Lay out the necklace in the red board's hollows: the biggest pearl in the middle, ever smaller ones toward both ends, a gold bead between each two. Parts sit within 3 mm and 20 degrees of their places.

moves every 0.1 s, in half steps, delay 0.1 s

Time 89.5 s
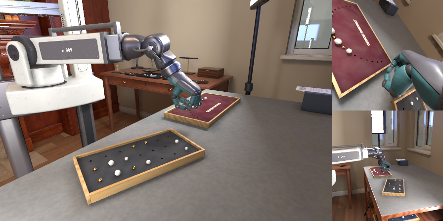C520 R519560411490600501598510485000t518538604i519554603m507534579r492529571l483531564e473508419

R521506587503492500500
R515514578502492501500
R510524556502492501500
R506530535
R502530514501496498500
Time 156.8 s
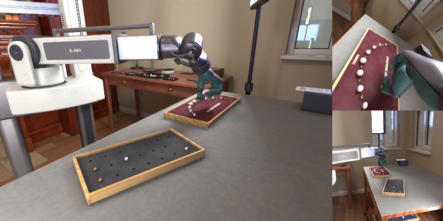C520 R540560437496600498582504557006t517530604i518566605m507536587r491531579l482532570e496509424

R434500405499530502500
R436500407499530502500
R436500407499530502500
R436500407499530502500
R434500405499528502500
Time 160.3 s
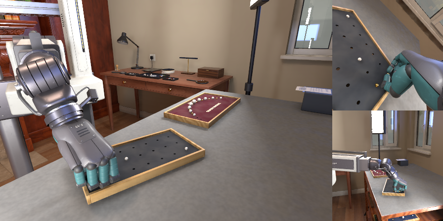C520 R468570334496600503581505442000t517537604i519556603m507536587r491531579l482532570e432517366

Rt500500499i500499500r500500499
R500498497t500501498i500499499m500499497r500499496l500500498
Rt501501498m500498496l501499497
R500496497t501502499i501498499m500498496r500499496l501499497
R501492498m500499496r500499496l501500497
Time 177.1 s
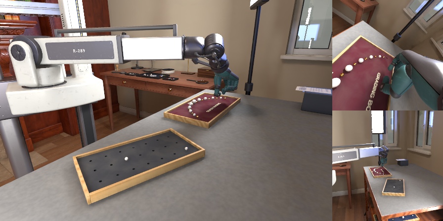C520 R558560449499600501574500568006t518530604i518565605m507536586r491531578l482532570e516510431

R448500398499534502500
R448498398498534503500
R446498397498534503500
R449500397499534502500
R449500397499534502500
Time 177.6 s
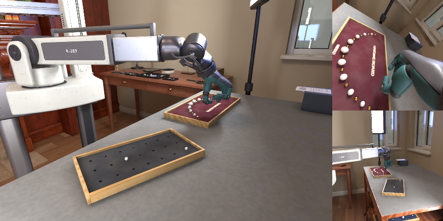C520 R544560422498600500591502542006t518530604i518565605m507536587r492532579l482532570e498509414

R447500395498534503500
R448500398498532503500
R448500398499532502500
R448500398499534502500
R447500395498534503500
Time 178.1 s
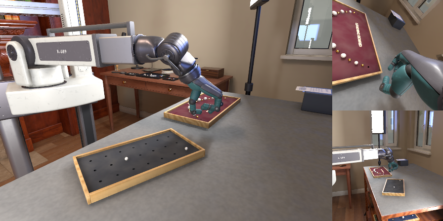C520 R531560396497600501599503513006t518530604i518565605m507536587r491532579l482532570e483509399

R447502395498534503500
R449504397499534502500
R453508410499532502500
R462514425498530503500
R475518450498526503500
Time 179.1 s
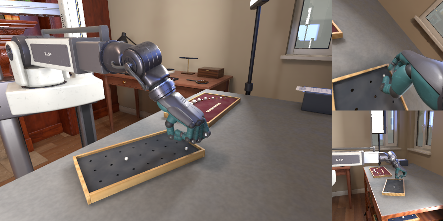C520 R514564363495600502594505466006t518530604i518565605m507536587r491532579l482532570e469513383

R498510499t499503500i500498500
R498522499t500505501i501496500
R500524497i501496500
R500520497t500503500i500495499
R500514497i500495499
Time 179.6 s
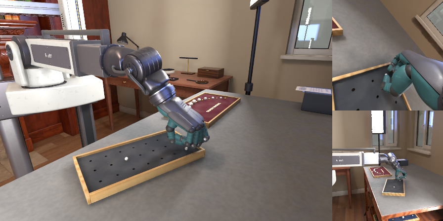C520 R514568363495600501594505467000t518534604i519562605m507536587r492532579l482532570e469516383

Rt500501500i501495499
R498502499t500502500i501496499
R498502499t500503500i501496499
Rt500504500i500496499
Rt500502500i499500500
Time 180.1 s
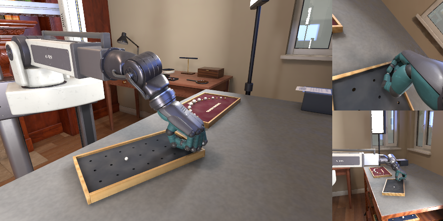C520 R514570363495600501594505467000t517537604i520555603m507536587r492532579l482532570e469517383

Rt500501498i500498498m500499499r500499498l500500499
R500500497m500498496r500499496l501499497
R500498497t501502498i501497498l501499496
R500494497m500498496r500499496l501499496
R498490499m500499496r500499496l501500497
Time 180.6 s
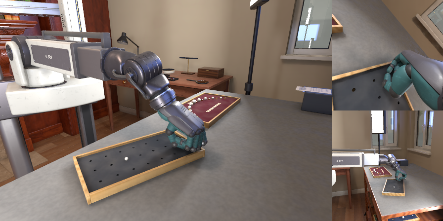C520 R514570363495600501594505467000t517538603i520555603m507535584r492531576l482531567e469517383

R498486499r500499496l501500498
R498480499
R500478497m500500498r500500497
R500486497
hold
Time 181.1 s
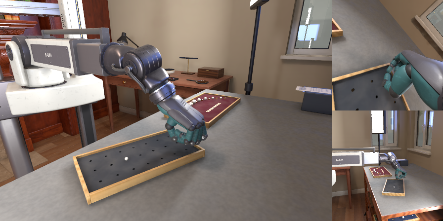C520 R514565363495600501594505467000t518538603i520555603m507534579r492530572l483531564e469514383

hold
R502486507502498501500
R507476521502494501500
R517474544502490501500
R523482564500488503500t499501500r500500498
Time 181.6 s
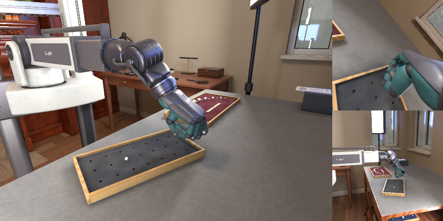C520 R515562365495600502595505468000t518539603i520555603m507534578r492530571l483531563e470511384

R530488579500488503500
R531494587502488501500
R531498590502488501500
R532500589502488501500
R532502589502488501500
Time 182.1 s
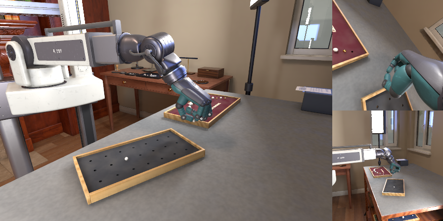C520 R522559386493600501597507479000t517538604i520554603m507534578r492530571l483531563e476508399

R531504587503488502500
R528508581503488502500
R525514568502488501500
R519524548502490501500
R511530529502492501500
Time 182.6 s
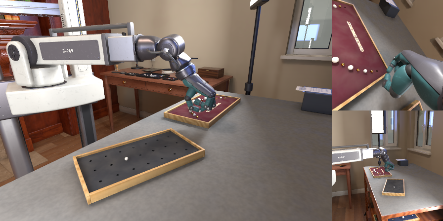C520 R530561408490600500599510489000t517538604i520554603m507534578r492530571l483531563e483509415

R506530512
R500526503
R500518497501498498500
R498512496
hold
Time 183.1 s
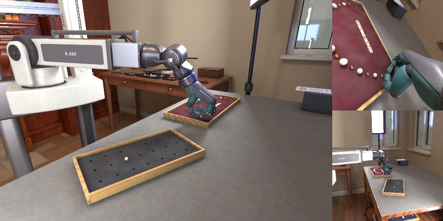C520 R531568412490599501599510493000t517538604i520554603m507534578r492530571l483531563e485515418

R500502497
hold
hold
R500500497t501501499i500498499
R501502496t500501500i500499500r500500499l501500500
Rt500499500i500501500r500500501l500500501
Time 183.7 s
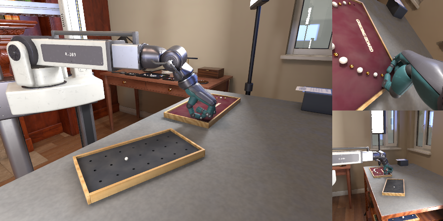C520 R531569412490600501599510494000t517538604i520554603m507534578r492530571l483531563e485516417

Rr499500500l500500501
Rt500499500r500500499l500500501
Rt500498500i500502500r500500499l500500499
R500498497
R500488497t500495501i499505501m500500501r500500501l500500501
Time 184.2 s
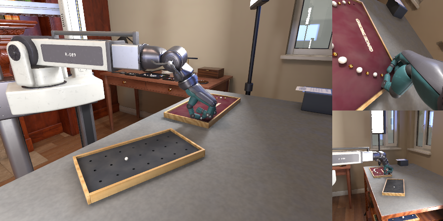C520 R532570412490600501599510494000t517537604i520556603m507534578r492530572l483531563e485516417

R498476496500502500500t500493500i498508502m500501505r500501503l500500504
R490464487500514500500t500495500m500502506l500501506
R484458475500526500500m500501503r499501503l500501506
R475466460498534499500m500501503r499501503l500501502
R470478451498536499500t500501500m499501503l500501502
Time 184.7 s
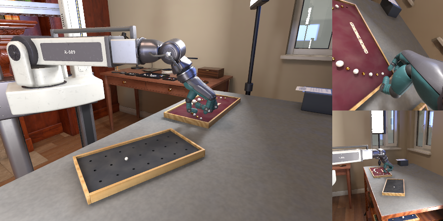C520 R530563410490600502598510484005t517530604i518564605m507535584r492531575l482531568e483511417

R464488446500536500500i500501500r500500501l500501502
R462494445499536502500r500500501
R462498448497536500500
R461500449497536500500
R459502448497536500500
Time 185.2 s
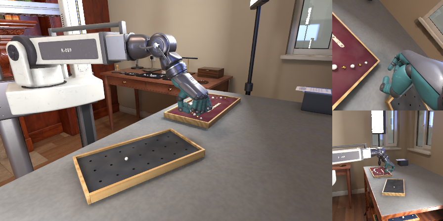C520 R521559397492600504588509453005t517530604i518565605m506536586r491532578l481532570e476508413

R458502447497536500500
R457500448498536499500
R457500448498536499500
R455500450499536502500
R455500450499536502500
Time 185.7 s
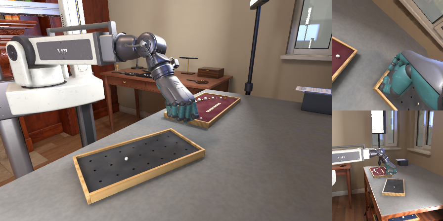C520 R510559384495600505568507427005t517530604i518565605m506536586r491532578l481532570e469508409

R454500451497536500500
R454502451497536500500
R453502453499536502500
R451500452499536502500
R450500453497536500500
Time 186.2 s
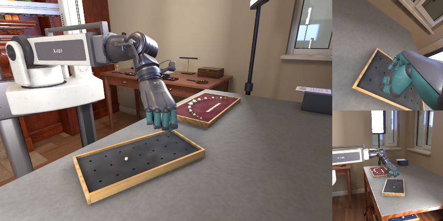C520 R499560371497600506541507409005t517530604i518565605m506536586r491532578l481532570e464509404

R450502453498536499500
R449502455500536500500
R449504455499536502500
R448510456499536502500
R448516456497536500500
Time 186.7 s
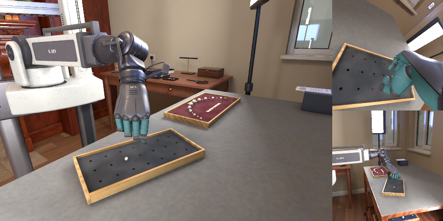C520 R486560360499600506509506401005t517531604i518565605m506536586r491532578l481532570e459509398

R462520468497532500500
R478520480499526502500
R492514491500516500500
hold
hold
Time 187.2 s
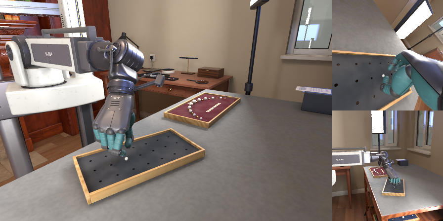C520 R477564353501600505484505401005t517531604i518565605m506536586r491532578l481532570e458513393

R498500499
hold
hold
R500512497t500503500i500497500
R500522497t500505500i500496500
R500524497i500496500
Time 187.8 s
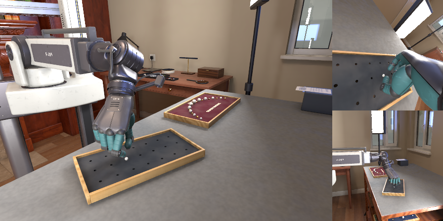C520 R477565353501600505484505401004t517531604i518565605m506536586r491532578l481532570e458513393

R500520497i501495499
R500514497i501495499
R500506497t500502500i501495499
R500502497t500502500i500495499
Rt500503500i500495499
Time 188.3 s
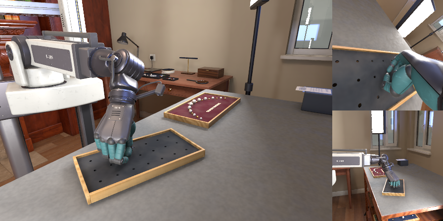C520 R477570353501600505484505401000t517536604i519557604m506536586r491532578l481532570e458517393

Ri500499499
Rt500501498i500498498m500500499r500499498l501500499
Rm501499496r500499496l501499497
Rt501502498i501497499m501498496l502499496
R498498499m500498496r500499496l501499496
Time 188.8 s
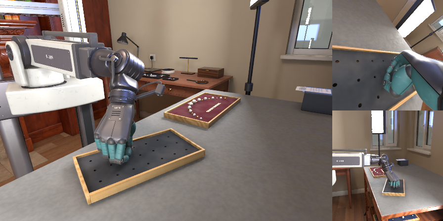C520 R477570353501600505484505401000t517537604i520554602m506536585r491531577l482532569e458517393

R498496499m500499496r500499496l501500497
R500492497t500502499i500498499r500499496l501500498
R500486497m500500497r500499496
R500480497
R500478500
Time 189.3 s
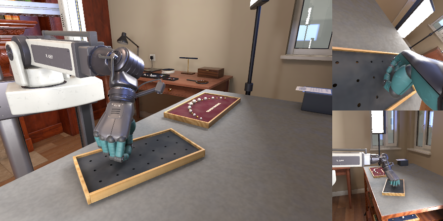C520 R477568353501600505484505401000t518538604i520554603m507534579r492530572l483531564e458516393

R500486500
hold
hold
R506488505502496501500
R516476515502492501500
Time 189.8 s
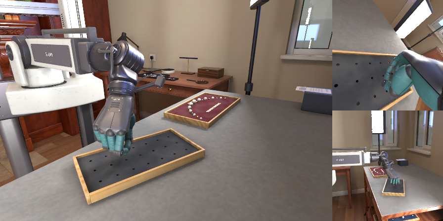C520 R477565353501600505484505401000t518538604i520554603m507534578r492529571l483531563e458513393

R530474536500490500500
R545482556500488500500
R558490568502486501500
R563496572503484500500
R563500575503484500500
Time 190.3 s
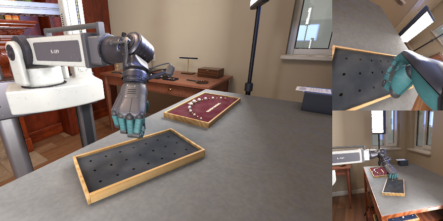C520 R487560364500600505493505400000t518538604i520554603m507534578r492529571l483531563e464509402

R565500576503484500500
R565500576503484500500
R563500575503484500500
R563502575503486500500
R565500576503486500500
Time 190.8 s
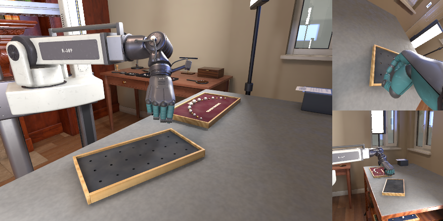C520 R504560385498600506508506400000t518538604i520554603m507534578r492529571l483531563e475509418

R565500576501484498500
R564500573501484498500
R564500573503486500500
R563500575503486500500
R563500575503484500500
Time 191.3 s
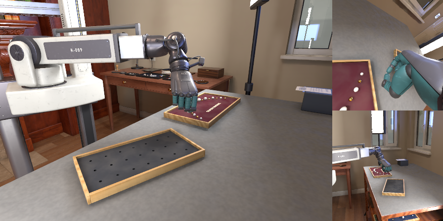C520 R521560406497600506521506402000t518538604i520554603m507534578r492529571l483531563e488509433

R563500575503484500500
R563500575504484498500
R563500575504486498500
R565500576503486500500
R566500575501484498500
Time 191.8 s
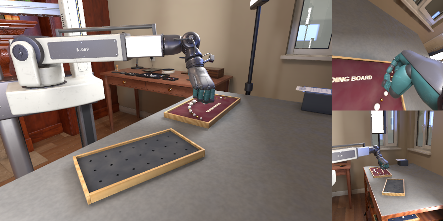C520 R537560426496600507534508406000t518538604i520554603m507534578r492529571l483531563e501508448

R563500575501484498500
R563500575503484500500
R565498576503484500500
R564498573503484500500
R564500573503486500500
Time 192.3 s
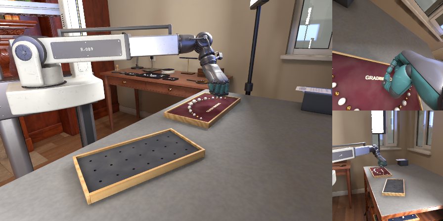C520 R554560447495600507547509412000t518538604i520554603m507534578r492529571l483531563e516508464

R564502573501486498500
R557508570501486498500
R550514559503486500500
R536522541503488500500
R521528524501490498500
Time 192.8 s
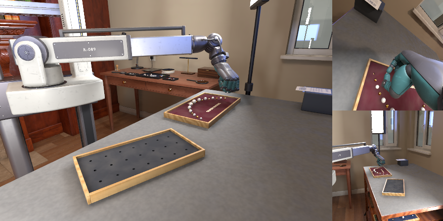C520 R570562466494600507557510419000t518538604i520554603m507534578r492529571l483531563e530509478

R508530509501492498500
R502526501
R500520497
R500512497
hold
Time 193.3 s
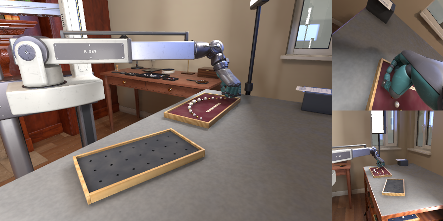C520 R573569470493600507562510422000t518538604i520554603m507534578r492529571l483531563e532515480

hold
R500502497i500499499l501500500
Rt500501500r500500499l501500500
R501502496t500499500i500501500r500500501l500500501
Rr500500501l500500501
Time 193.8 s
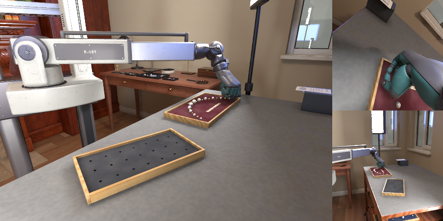C520 R573569470494600508562510422000t518538604i520554603m507534578r492529571l483531563e532516480

R500500497t500498500i500501501r500500499
Ri500502501r500500499
Rt500496500i499503501
Rt500496500i499507501m500501503r500500502l500501502
R500494497t500498500i499506501
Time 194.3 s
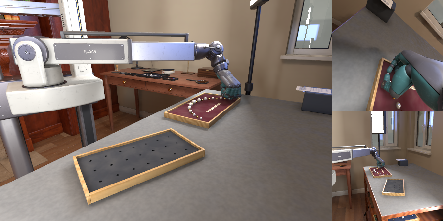C520 R573570470494600508562510422000t518535604i519556603m507534578r492529572l482530563e532516480

R498484496t500497500i499509501m500501505r500501503l500501502
R495468496t500494500i499508501m500501505r500501503l500501502
R492450497t499492500i499508501m500501504l500501502
R484438498t499493501i499506501m500501503r499501503l500501505
R475428496
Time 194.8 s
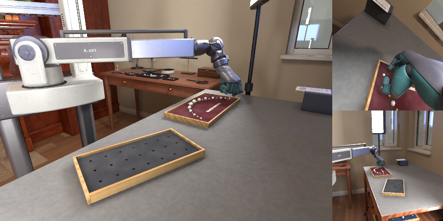C520 R572563469494600508562510422010t517527604i518568605m507536585r492530576l482532566e531511480

R465422496t500499500
R458422495
R454428494
R454440494
R458450495
